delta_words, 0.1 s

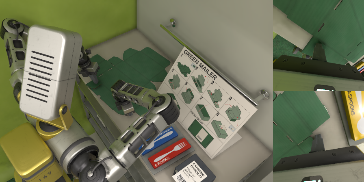R -34 1023 683, 18 98 7, 34 0 -94, 0. L -221 1016 886, 30 95 -6, 90 -31 -32, 0. Base. Camera 1036, 0 78 63, 100 0 0

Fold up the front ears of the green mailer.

R down 1 away 1 tipaway 0 L left 1 down 6 tipaway 0 open 1 B500500500
